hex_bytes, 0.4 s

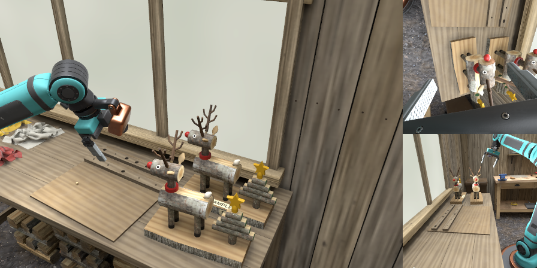R -256 512 831, 25 92 30, 23 -36 91, 110. Base. Camera 930, 1 50 86, 100 -1 0

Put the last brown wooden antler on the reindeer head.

done
